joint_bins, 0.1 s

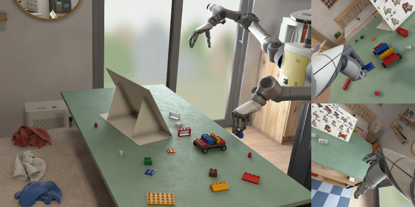R joints 67 110 -48 107 -80 68 -158, 496 -443 335, 0 0 -100, 100 0 0, 104, tips 9 -10 133, 25 112 135, 6 113 135, -11 113 131. L joints 57 87 -68 129 47 -62 78, 590 364 122, 1 1 -100, -99 -14 -2, 1, tips 17 -38 134, 17 -63 135, 7 -49 67, -11 -47 60. Torso joints 641. Base. Camera 1294 1652 749, -23 -91 -34, -97 22 6

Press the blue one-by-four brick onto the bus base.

128 128 128 128 128 128 128 255 128 128 128 128 128 128 128 128 128 128 128 128 132 116 127 125 126 118 133 1 128 128 128 128 128 128 128 128 128 128 128 128 128 128 128 128
